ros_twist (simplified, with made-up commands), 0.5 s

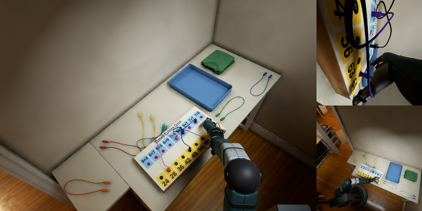R 17 -608 74, -56 -56 -61, 69 -72 3, 72, tips 15 -13 123, 16 104 124, 6 44 75. Base. Camera 248 27 1098, 8 -61 -79, -100 -2 -8

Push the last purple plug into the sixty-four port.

twist: {linear: {x: 0.013, y: 0.015, z: 0.020}, angular: {x: 0.00, y: 0.00, z: 0.02}}
gripper: {position: 0.072}
thumb: {thumb_x: 0.000, thumb_y: 0.000, thumb_z: 0.000}
index: {index_x: 0.000, index_y: 0.000, index_z: 0.000}
middle: {middle_x: 0.000, middle_y: 0.000, middle_z: 0.000}
cmd_vel: {linear: {x: 0.000, y: 0.000}, angular: {z: 0.000}}
